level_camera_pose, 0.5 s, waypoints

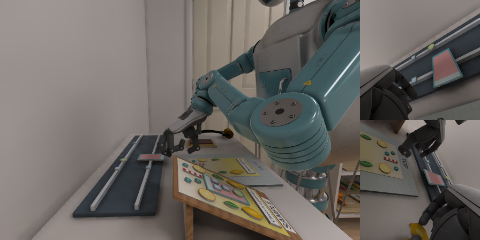R 45 195 712, 0 100 0, -68 0 -73, 10, tips 18 30 107, 18 64 108, 6 45 63. L -2 196 523, 0 100 1, 91 0 42, 32, tips 16 -14 108, 16 -79 109, 6 -44 74. Base. Camera 234, 0 17 99, 100 1 0
R511549428500600500432500427010t500500500i500500500m500500500 L500549381500600501591500542032t500500500i500500500m500500500 B500500500

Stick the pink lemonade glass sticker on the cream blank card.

R525549410500600500463500407000t500506498i501494498 L487549386500600500552500586032i500499500
